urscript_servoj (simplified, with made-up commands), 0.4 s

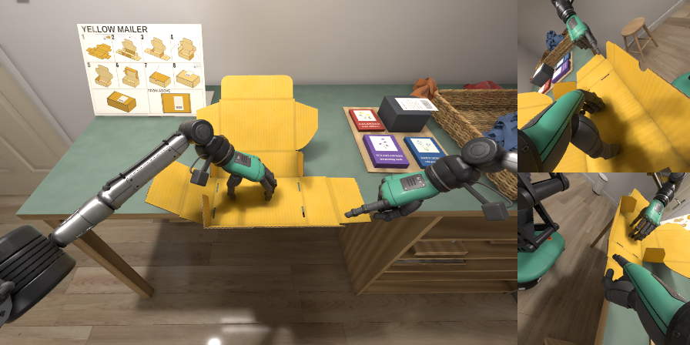R joints 80 76 -95 99 116 -56 -74, 423 -308 837, 0 -7 -100, 12 99 -7, 0, tips 30 83 88, 27 144 97, 5 40 64, -10 38 59, -27 36 55. L joints 49 25 -49 84 75 -74 -51, 492 21 836, 1 -1 -100, -1 100 -1, 74, tips 15 -1 124, 21 -90 125, 4 -89 125, -12 -93 122, -28 -93 108. Torso joints 265. Base. Head 0 41. Camera 126 0 1318, 68 0 -73, 0 -100 0
right: servoj([1.3905, 1.3251, -1.6595, 1.7205, 2.0275, -0.9850, -1.2971])
right: rq_move(255)
right: set_thumb([0.030, 0.083, 0.088])
right: set_index([0.027, 0.144, 0.097])
right: set_middle([0.005, 0.040, 0.064])
right: set_ring([-0.010, 0.038, 0.059])
right: set_little([-0.027, 0.036, 0.055])
left: servoj([0.8623, 0.4334, -0.8560, 1.4741, 1.3093, -1.2924, -0.8857])
left: rq_move(59)
left: set_thumb([0.015, -0.001, 0.124])
left: set_index([0.021, -0.090, 0.125])
left: set_middle([0.004, -0.089, 0.125])
left: set_ring([-0.012, -0.093, 0.122])
left: set_little([-0.028, -0.093, 0.108])
set_torso([0.265])
set_base([0.000, 0.000, 0.0000])
set_head([0.0003, 0.7213])

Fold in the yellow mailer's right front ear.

right: servoj([1.4066, 1.3274, -1.7719, 1.8912, 1.9317, -0.8607, -1.1903])
right: set_thumb([0.031, 0.083, 0.088])
right: set_index([0.026, 0.143, 0.097])
right: set_middle([0.005, 0.041, 0.064])
left: servoj([0.8562, 0.4276, -0.8642, 1.4519, 1.3046, -1.2869, -0.8984])
left: set_thumb([0.015, -0.002, 0.124])
left: set_index([0.021, -0.091, 0.125])
left: set_middle([0.004, -0.091, 0.125])
left: set_little([-0.028, -0.094, 0.108])
